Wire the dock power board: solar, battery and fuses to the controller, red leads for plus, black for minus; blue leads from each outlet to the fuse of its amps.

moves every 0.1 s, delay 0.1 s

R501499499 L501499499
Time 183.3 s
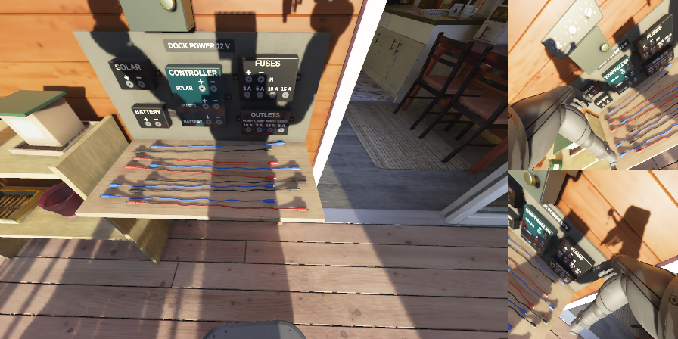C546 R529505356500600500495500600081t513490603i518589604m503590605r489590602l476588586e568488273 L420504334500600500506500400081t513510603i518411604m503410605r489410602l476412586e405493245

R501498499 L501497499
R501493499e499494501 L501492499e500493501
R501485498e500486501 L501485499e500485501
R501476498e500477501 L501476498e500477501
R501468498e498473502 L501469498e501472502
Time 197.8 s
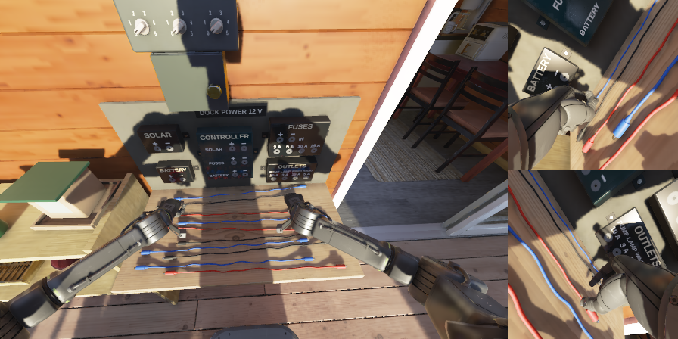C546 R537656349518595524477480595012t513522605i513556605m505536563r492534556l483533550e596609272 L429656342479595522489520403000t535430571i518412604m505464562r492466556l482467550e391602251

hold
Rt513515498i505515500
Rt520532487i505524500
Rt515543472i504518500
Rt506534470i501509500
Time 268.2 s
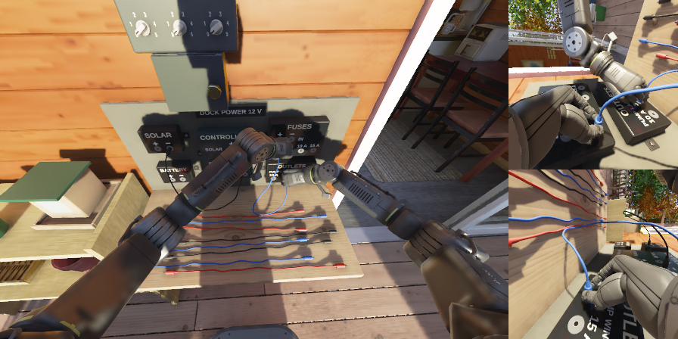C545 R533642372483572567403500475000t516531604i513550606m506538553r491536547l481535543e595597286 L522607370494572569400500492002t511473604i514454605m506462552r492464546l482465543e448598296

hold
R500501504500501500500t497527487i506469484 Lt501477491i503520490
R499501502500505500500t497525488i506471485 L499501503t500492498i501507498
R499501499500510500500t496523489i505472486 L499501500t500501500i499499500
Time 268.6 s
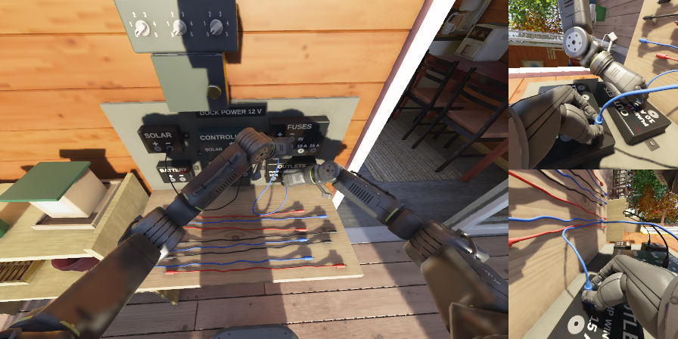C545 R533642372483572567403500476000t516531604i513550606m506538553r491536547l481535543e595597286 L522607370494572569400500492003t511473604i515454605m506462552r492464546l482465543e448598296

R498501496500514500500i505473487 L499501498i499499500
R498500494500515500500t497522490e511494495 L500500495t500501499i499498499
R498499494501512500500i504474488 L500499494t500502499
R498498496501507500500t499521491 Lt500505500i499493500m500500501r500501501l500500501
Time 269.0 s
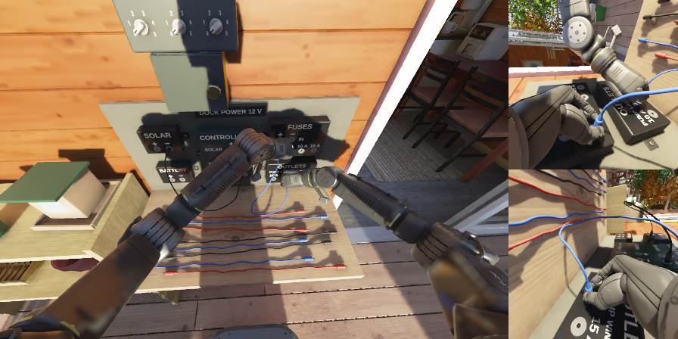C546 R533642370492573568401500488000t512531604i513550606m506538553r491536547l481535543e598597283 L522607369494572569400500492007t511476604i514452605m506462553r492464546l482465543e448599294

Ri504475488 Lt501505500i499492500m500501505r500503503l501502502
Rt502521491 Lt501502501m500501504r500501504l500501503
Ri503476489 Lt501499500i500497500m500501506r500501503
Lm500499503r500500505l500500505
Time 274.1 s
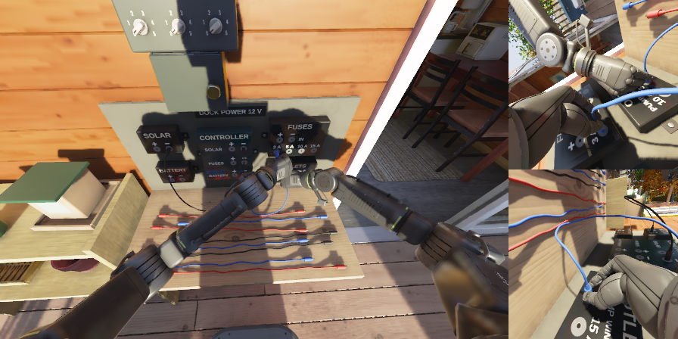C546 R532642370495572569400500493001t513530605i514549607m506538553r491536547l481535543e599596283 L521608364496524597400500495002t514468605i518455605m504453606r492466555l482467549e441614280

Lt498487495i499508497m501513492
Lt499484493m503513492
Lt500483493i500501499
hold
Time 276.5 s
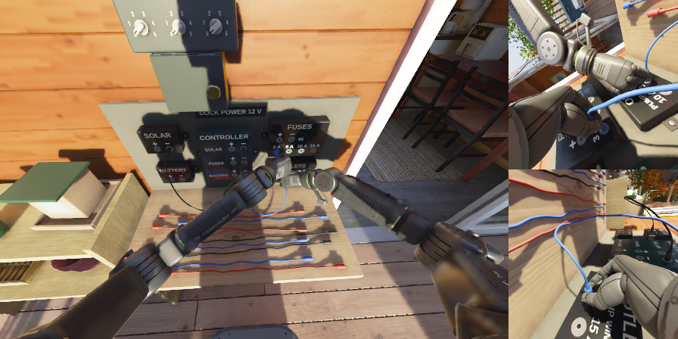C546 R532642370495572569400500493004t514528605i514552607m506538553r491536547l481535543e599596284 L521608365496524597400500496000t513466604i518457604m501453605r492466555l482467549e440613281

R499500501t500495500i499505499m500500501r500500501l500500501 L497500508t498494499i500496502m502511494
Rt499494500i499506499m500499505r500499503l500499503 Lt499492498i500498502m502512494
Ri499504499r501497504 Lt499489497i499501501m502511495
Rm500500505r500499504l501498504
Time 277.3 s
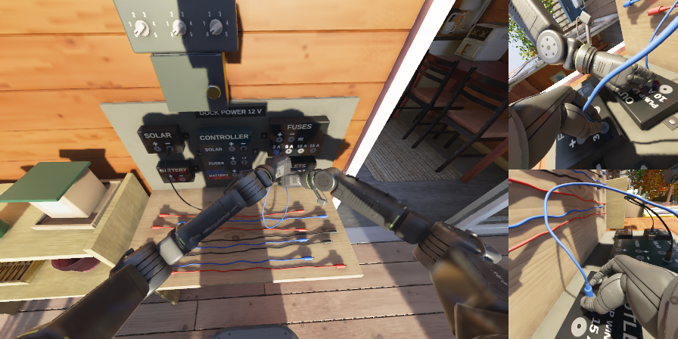C545 R532642371495572569400500493012t513522605i513557606m506537560r492534552l482533547e598596284 L521608366495524597400500495000t511467604i517458604m503451606r492466555l482467549e441613282

R499501501r500500502l500500501 Lt503484492i502488504
R499501501l500500501 Lt503485494m501506498
Rr500500502l500500501
Rl500500501 Lt500489496i500499500m501507498
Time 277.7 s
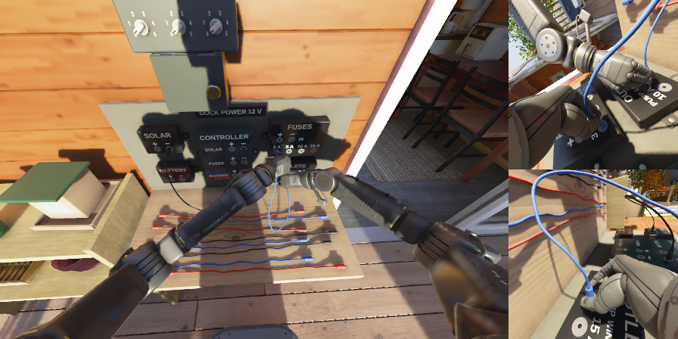C546 R532643371495572569400500493012t513522605i512557606m506537562r492534554l482533548e598596284 L520607367495524597400500495002t514461601i520447607m504448607r492466555l482467549e441612282

Lm501507498
Rl501500501 Lt499491496i500499500m501507498
Lm501506499
hold
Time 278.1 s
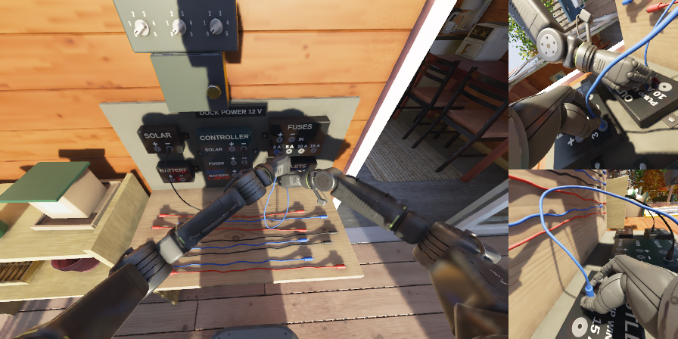C546 R532643371495572569400500493012t513522605i512557606m506537562r492534555l482533550e598596284 L520607367495524597400500495002t514461602i520446608m506447608r492466555l482467549e441612282

hold
hold
hold
hold
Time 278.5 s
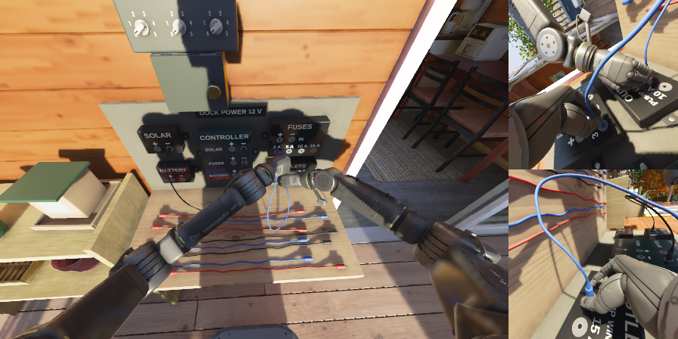C546 R532643371495572569400500493012t513522605i512557606m506537562r492534555l482533550e598596284 L520607367495524597400500495002t514461602i520445608m506447608r492466555l482467549e441612282

hold
hold
hold
R499498499 L499500500t498504501i497502499m499514490
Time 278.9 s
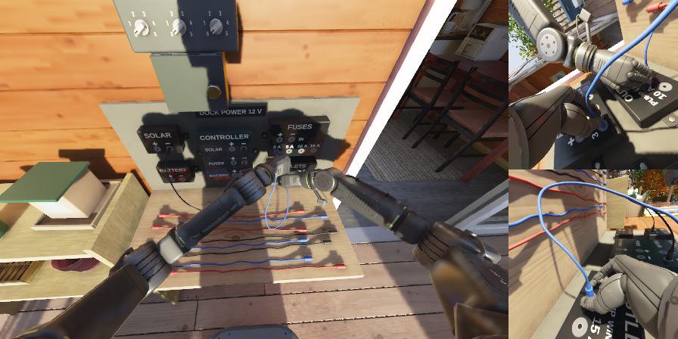C546 R532643371495572569400500493012t513522605i512557606m506537562r492534555l482533550e598596284 L520607367495524597400500495002t514461602i520445608m506447608r492466555l482467549e441612282

R500497497 L499499498t498519503i492501497m499521461
R500494494500502500500 L499495493t499523503i492499497m499513450
R500491489500504500500 L498490484t500520502i495497498m501503461
R499487483500508500500 L493486470t500505500m501497489
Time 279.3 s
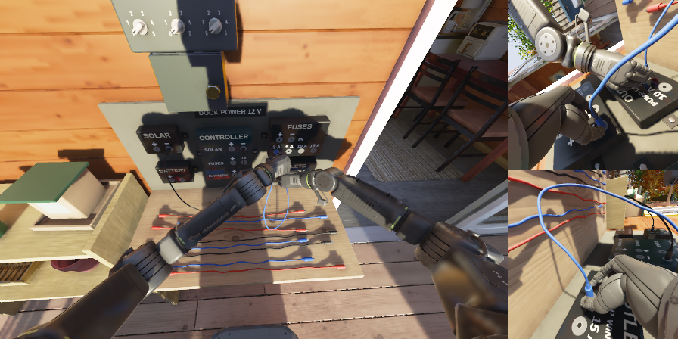C546 R532642369496572569400500493012t513522605i512557606m506537562r492534555l482533550e599596283 L520607366495524597400500495012t512479605i513446605m505464564r492466555l482467549e440612281

R501486479500512500500 L486487458t500496499i499498500m500500501
R506489477500516500500 L474494449i500499501m500501503
R511493478500518500500 L462502445500499500500t500496500
R517498480500519500500 L454509444499495498500
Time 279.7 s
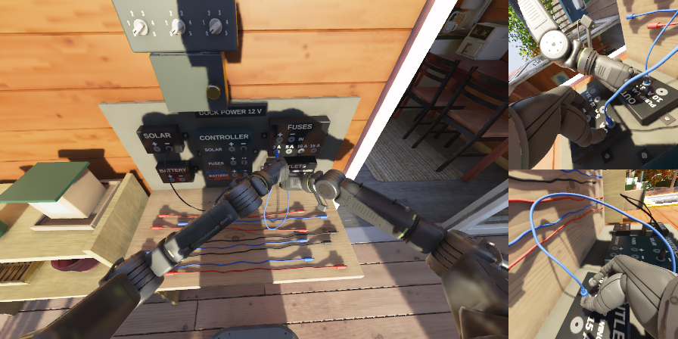C546 R534639364504572569400500505012t513522605i512557606m506537562r492534555l482533550e602596279 L516604354495524597400500495014t513479604i512443605m506463562r492466555l482467549e436615277

R521501483500519500500 L449514445497490497500
R525504485501519500500 L447518447496485495500
R526505486501519500500 L446521450495481495500
R526507486501518500500 L445524454494478494500
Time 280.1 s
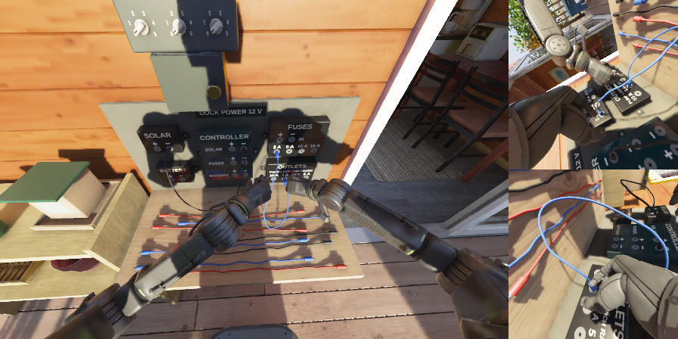C546 R542639358519572566404500527012t513522605i512557606m506537562r492534555l482533550e606601269 L499609336485528595401504483013t513478605i512443606m506463562r492466555l482467549e423623257

R525508485500518500500 L444527457494476493500
R524509484500519500500 L442530461493476493500
R523510483500519500500 L441533464493475493500
R522511483500519499500 L441536467493476494500
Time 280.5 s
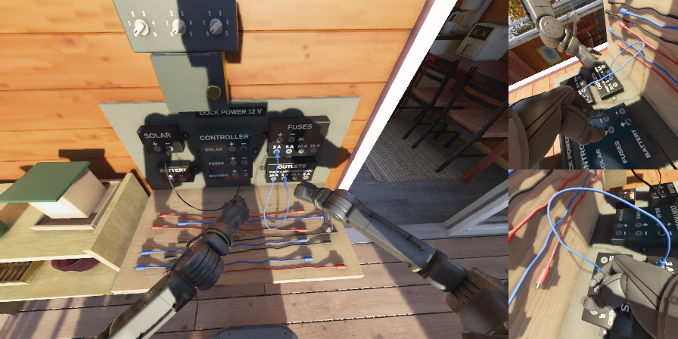C546 R549642354529573562410500543012t513522605i512557606m506537562r492534555l482533550e606603264 L483617326468535588407508463012t513478605i512443606m506463562r492466555l482467549e420626240

R521513483500519499500 L441537470494476494500
R519516484500519499500 L440539475494476494500
R517519485501519499500 L438539480494475493500
R514522487501518500500 L437540488494475493500
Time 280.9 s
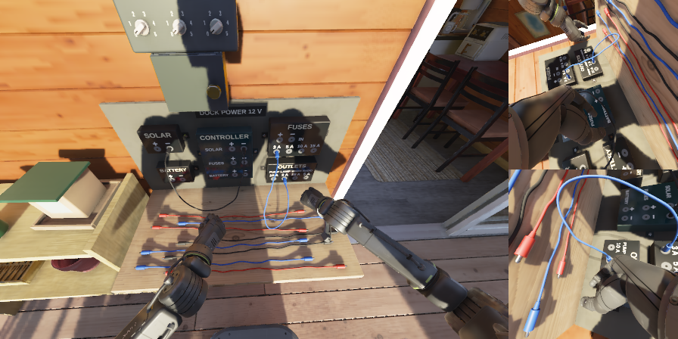C546 R556647349543572554421500562012t513522605i512557606m506537562r492534555l482533550e604609255 L463630316449545573422511439012t513478605i512443606m506463562r492466555l482467549e416624217

R511524489501518499500 L436540496493476493500
R502523493500518500500 L436538509493476494500
R492520497500519500500 L437535521493476494500
R482513501500519500500 L441531535493475493500
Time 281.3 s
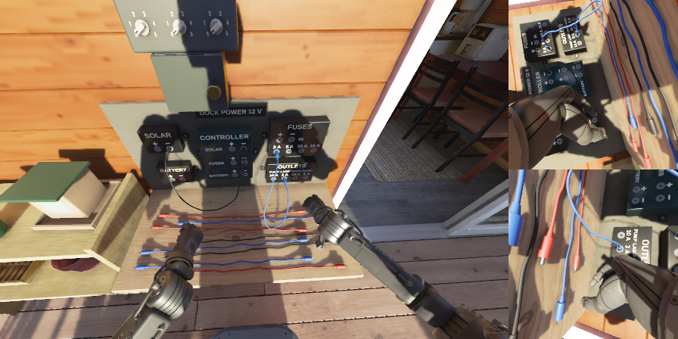C546 R559653347551572547432500574012t513522605i512557606m506537562r492534555l482533550e600614251 L446640316438553558437511423012t513478605i513443606m506463562r492466555l482467549e416622212

R476507505500519499500 L445527545493475493500e511513542
R474501506500518499500 L450523551493476493500
R475499507500518500500 L454520553494476493500
R477497506500518500500 L459517550494476492500
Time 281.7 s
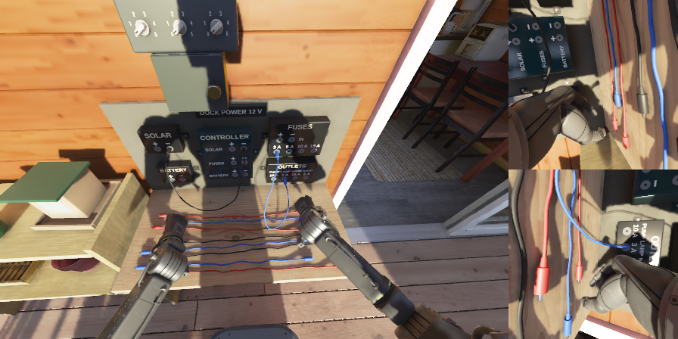C546 R553656347559572536448500586012t513522605i512557606m506537562r492534555l482533550e587623253 L429649328429561537460508409012t513478605i512443606m506463562r492466555l482467549e419625221

R480497505500518500500 L465515545494476492500
R484497504501517500500 L471512537494477492500
R487498503500515500500 L477509530493477493500
R491499502500511500500e471506505 L484506522494480494500
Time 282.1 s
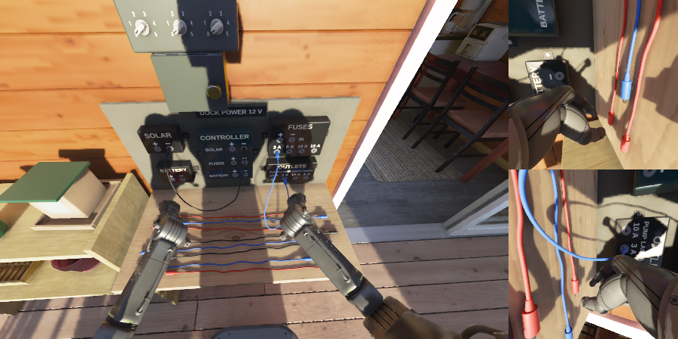C546 R547655349565572524465500594012t513522605i512557606m506537562r492534555l482533550e574626256 L418654341428568515484505401012t513478605i512443606m506463562r492466555l482467549e425628238

R494498501e477505501 L490503514495484495500
R497499500 L496501508
L499500503499495498500
hold
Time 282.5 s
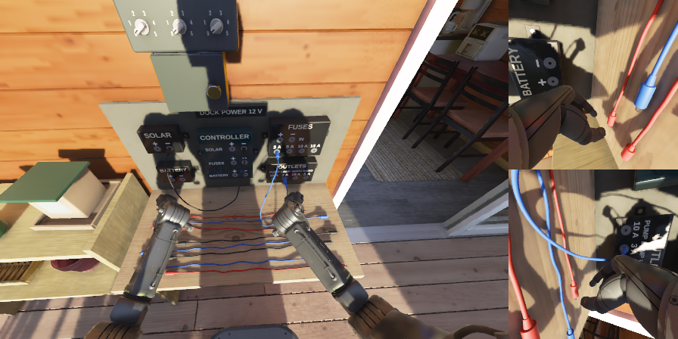C546 R545655349566572519472500596012t513522605i512557606m506537562r492534555l482533550e566628257 L415655345430572500500500400012t513478605i512443606m506463562r492466555l482467549e431628248

hold
hold
hold
hold
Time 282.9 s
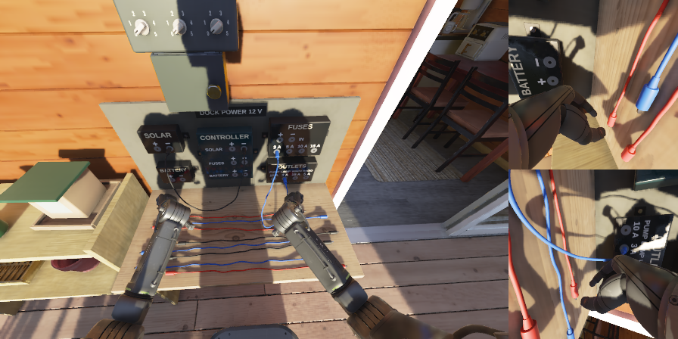C546 R545655349566572519472500596012t513522605i512557606m506537562r492534555l482533550e566628257 L415655345431572499501500400012t513478605i512443606m506463562r492466555l482467549e432628249

hold
R501499498 L501500500
hold
hold
L501499499
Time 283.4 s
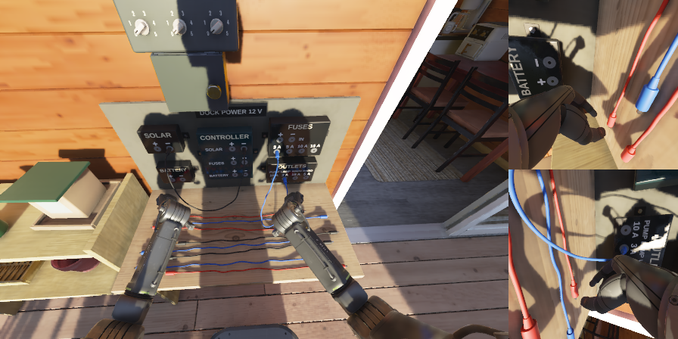C546 R545655349566572519472500596012t513522605i512557606m506537562r492534555l482533550e566628257 L415656346431572499501500400012t513478605i512443606m506463562r492466555l482467549e432628249

hold
hold
hold
hold
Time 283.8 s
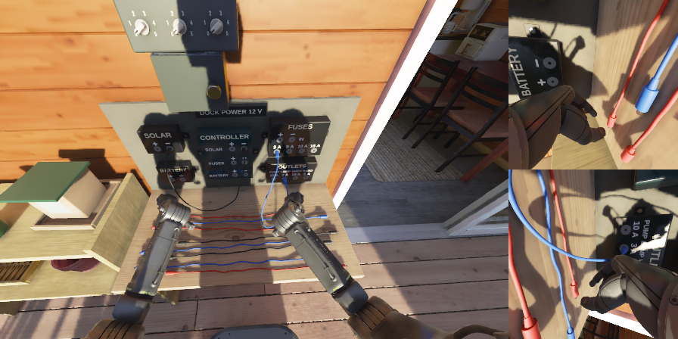C546 R545655349566572519472500596012t513522605i512557606m506537562r492534555l482533550e566628257 L415655346431572499501500400012t513478605i512443606m506463562r492466555l482467549e432628249

hold
R500506500 L500506499
R501512500501501499500 L499512499
R501516500 L499516499
R500517500 L499516499
R500515500 L500514499
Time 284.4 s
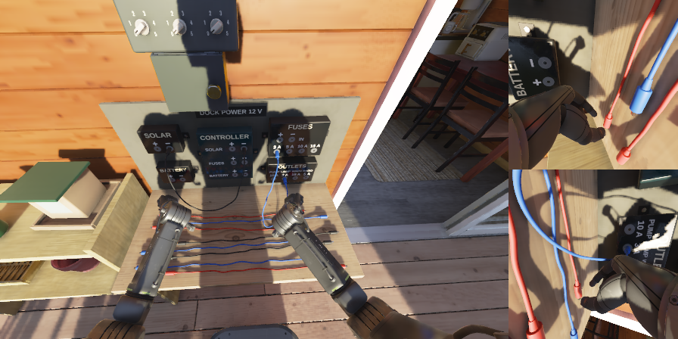C546 R546658349567572519473500596012t513522605i512557606m506537562r492534555l482533550e565628257 L415658346431572499501500400012t513478605i512443606m506463562r492466555l482467549e432628249

R500513499 L500512499
hold
hold
hold
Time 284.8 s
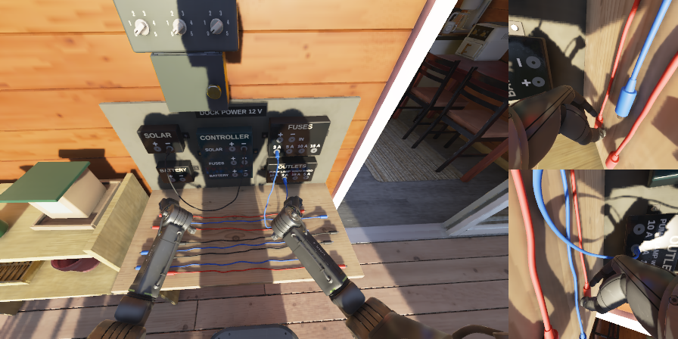C546 R546662349567572519473500596012t513522605i512557606m506537562r492534555l482533550e565628256 L415662345431572499501500400012t513478605i512443606m506463562r492466555l482467549e432628249

hold
R500500500
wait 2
R501500499t500504500i500495500 L500500499t500498500i500504500
Rt501506500i501493500 Lt500495500i500506500
R502501499t501507500i501493500 L499500499i500507500
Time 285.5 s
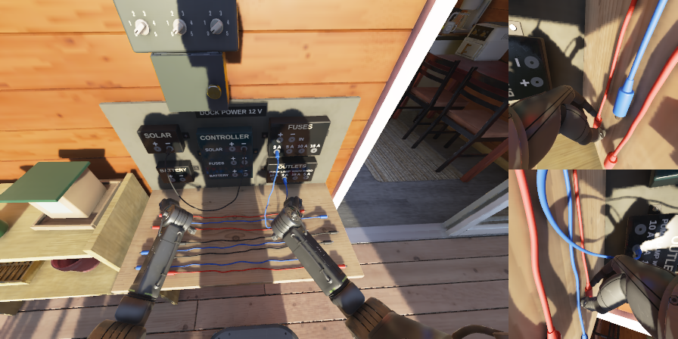C546 R546662349567572519473500596009t512524605i512554606m506537562r492534555l482533550e565628256 L415663346431572499501500400011t512477605i512445606m506463562r492466555l482467549e432628249

Rt500506499i501492499 Lt500495500i501507500
Rt500506499i501492499 Lt500495500i501508499
Rt501506498i501492498 Lt500495500i501509499
Rt502514495i503484494m500500498r500500498l500500499 Lt500496499i501508498
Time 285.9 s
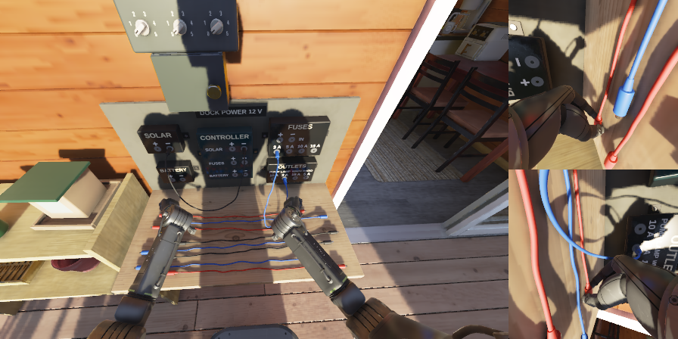C546 R546662349567572519473499596003t512528605i513550607m506537562r492534555l482533550e565628256 L415663346431572499501500400003t512472605i513450607m506463562r492466555l482467549e432628249

R501501499t503522492i505477490m500500497l500500498 L500501499t502488495i503515494m500500498r500500498l501500499
Rt503523491i505476489r500500497 Lt502481492i504521490m500500497l501500498
Rm500500497l501500498 Lt503479491i505523489r500500498
Rr500500498l501500498 Lm500500497r500500498l500500498
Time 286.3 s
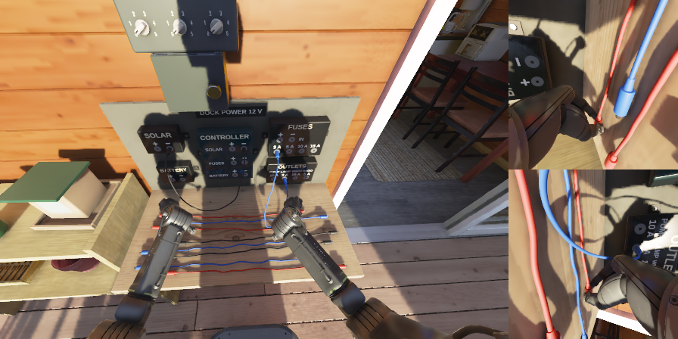C546 R546662349567572519473499596001t513530604i513550606m506537560r492534553l482533548e565628256 L415663346430572500501500400001t513471604i513451606m506463561r492466554l482467548e432628249

Rm500500497r500500498 Lr500500498l500500498
R500500499499499500500r500500498l500500498 L500500499500501500500m500500497r500500498
R499497499499496500500 L501499499500503500500r500500498l500500498
R497493496499492500500m500500498r500500498l500500498 L503496498500507500500
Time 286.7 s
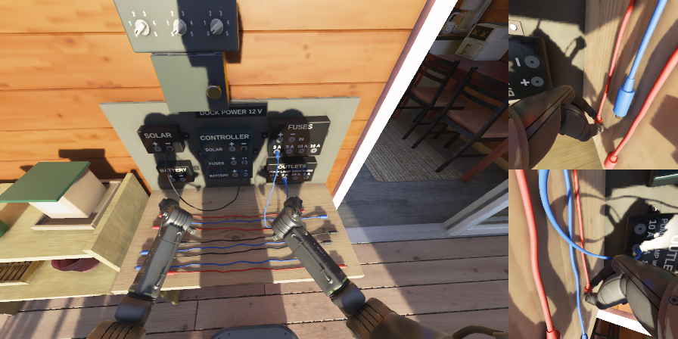C546 R546662349567572519472500596001t513530604i513550606m506537556r492534551l482533546e565628256 L415663346430572500501500400001t513471604i513451606m506463557r492466551l482467546e432628249

R494485486500486500500t502519493i504479491m500500498r500500498 L505491498500512500500m500500498r500500498l500499498
R492479473500481500500t501513496i502485495m500500498r500501498l500501498 L507483497500516500500t502483494i504520492m500500498r500500498
R495480454500477500500t501511497i502487496m500500498r500501498 L507475496500519500500t501489497i502514495m500500498r499500498l500499498
R498482440500475500500t502513496i503485495m500501498 L507468494500520500500t501491497i502512496m500500498r499499498
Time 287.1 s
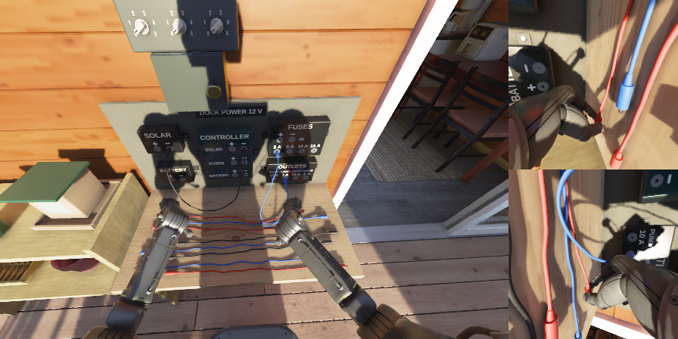C546 R544658345564572528459500591002t512529605i513549606m506537554r492534548l482534543e570628253 L416660345431572508489500401001t513471604i513451606m506463555r492466549l482466544e429628246

R498483431500474500500t502516494i503483493r500501499l500501499 L504463493500521500500l500499499
R494478431500474500500t502518493i503481492 L502460492500521500500t502488497r500499499
R484468441500474500500t502520492i503480491e548478471 L499459493500521500500t502486496i503514495r500499499
R474458454500474500500t503522491i503478490 L498459494500521500500t502484495i503516494
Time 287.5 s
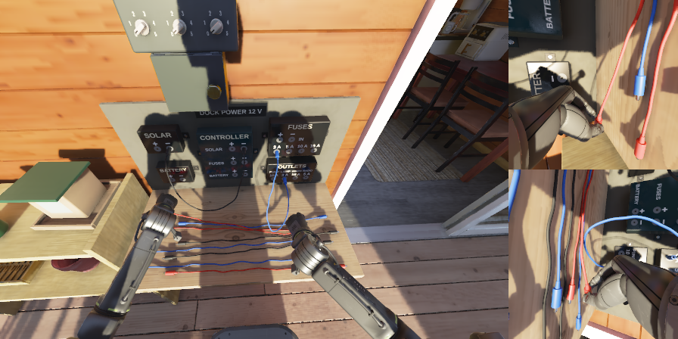C546 R542653327554572545436500577002t512529605i516548606m506538553r492535547l482535542e585625239 L417649344434572523468500405002t513472605i513452606m506463553r491465547l482465543e420625242

R466449472500474500500t504523491i501477489 L498459495500520500500t502482493i503518492r500499500
R461444487499474500500t506522491r499501500 L500458497500520500500t502481492i502521491m500499499
R458441499500474500500 L501458500500520500500t503479491i504522490
R457440507500473500500 L503458502500521500500i504522490
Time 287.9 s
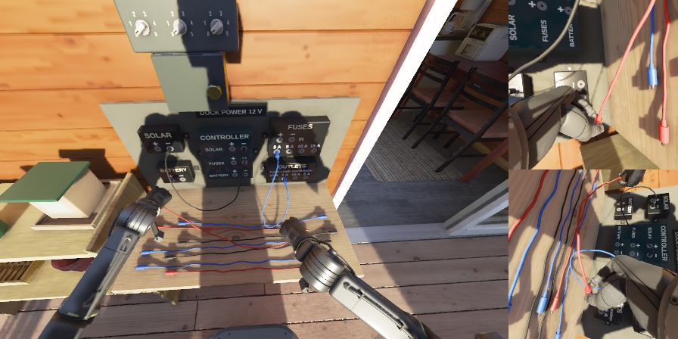C546 R532638319540572557418500557001t510529605i514548606m506538552r491536547l482535542e594620239 L417637344440572536448500414002t513471604i514452606m506462553r492464547l482465543e408619240

R457440514500473500500 L504458503500521500500
R458441519500473500500 L504459504500521500500
R458442524500473500500t507523491i503478490e486480576 L505459506500521499500
R457444528500473501500e491465582 L505459508500521499500
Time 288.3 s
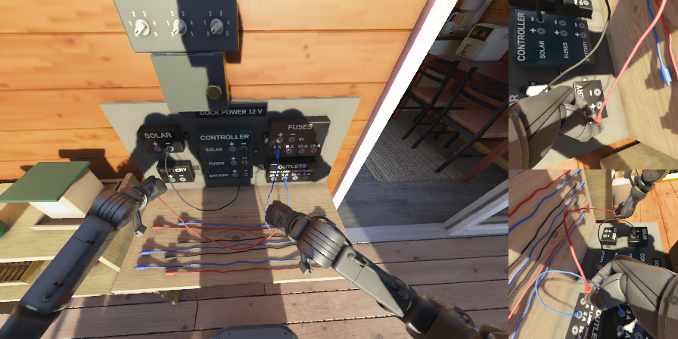C546 R517618324521572566405500530001t510529605i514548606m506538552r491536547l482535542e590618261 L419623345451572549429500430002t513471604i513452606m506462552r492464547l482465543e394608243

R456448532500473501500e496451584 L505460510500521499500
R455454537500475500500e492447578 L505460512500520500500
R454462542500479500500e480455566 L505462514500520500500
R452471547500484501500 L504463516500520500500
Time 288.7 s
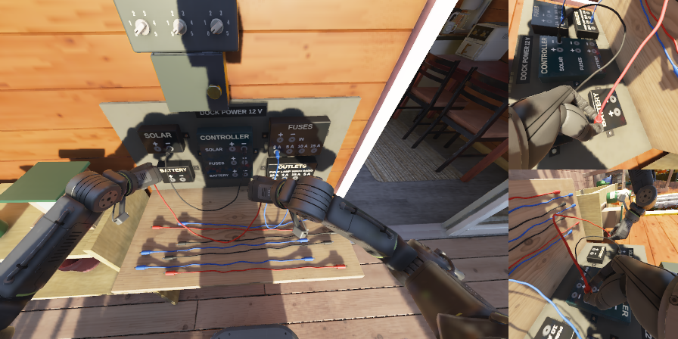C546 R505606333505572570400501507001t511529605i514548606m506538552r491536547l482535542e589608280 L421613348461572558417500444002t513471604i513452606m506462552r492464547l482465543e389601246

R453480551500490501500 L503466517500521500500
R457488553 L502469517500521500500
R464495551 L501474517500521499500
R472500547 L501480516500521499500
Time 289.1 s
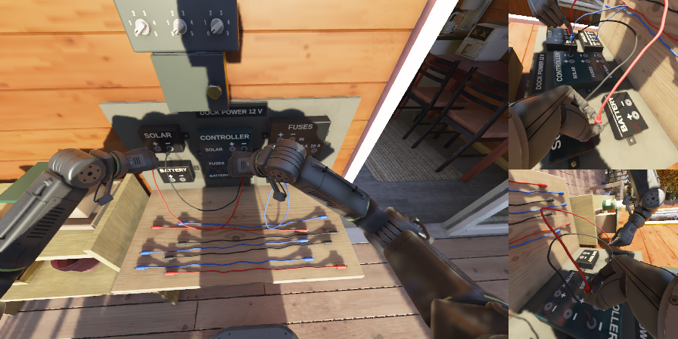C546 R489600350497572569400500495001t511529605i514548606m506538552r491536547l482535542e576598296 L422602354476572565406499466002t513471604i513452606m506462552r492464547l482465543e386593255

R481503540t507523490 L500486515500521499500
R488504533 L500492513501520500500
R493503523 L500496509501517500500
R497502515 L500498506501514500500
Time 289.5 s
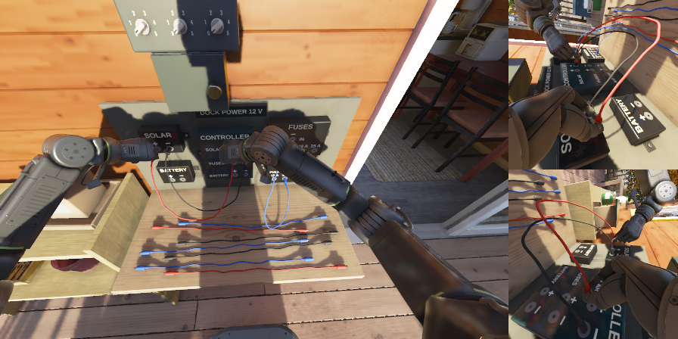C546 R484601360497572569400500495001t513529605i514548606m506538552r491536547l482535542e570596299 L423599359489572568401500484002t513471604i513452606m506462552r492464547l482465543e387591259

R499500508t504519492i503480491 Lt502483494i503519492
Rt502513496i501486495r500500499 L501499501500505500500t502489496i502513495
Rt501511497i502488496 Lt502491497i501511496
Rt499512497 Li499512496
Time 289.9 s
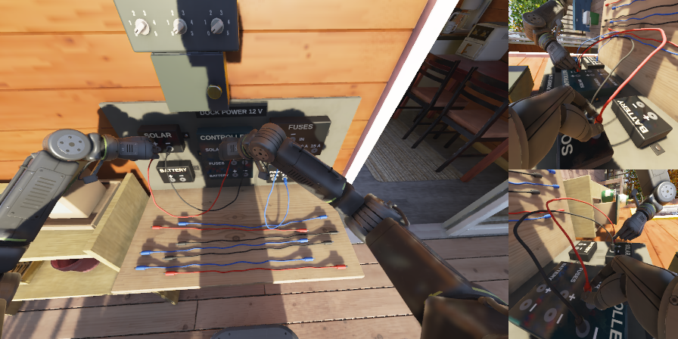C546 R484602363497572570400500495002t516529605i513549606m506538552r491536547l482535542e568595300 L423599360496572569400500494002t513471604i515451606m506462552r492464547l482465543e388591262

Rt499512496 Lt502490497i501511496
hold
hold
hold
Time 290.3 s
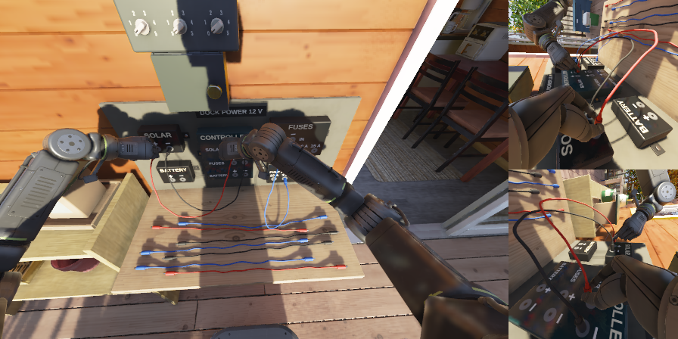C546 R484602363497572570400500495003t514528605i513549606m506538552r491536547l482535542e568595300 L423599360496572569400500494003t513472604i514452606m506462552r492464547l482465543e388591262

hold
R502500499
hold
hold
Rt499512496
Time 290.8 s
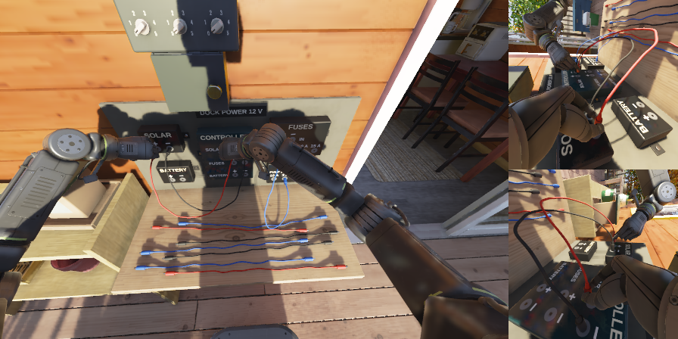C546 R484602363497572570400500495003t514528605i513549606m506538552r491536547l482535542e568595300 L423599360496572569400500494003t513472604i514452606m506462552r492464547l482465543e388591262

R501499498
hold
hold
R501499499
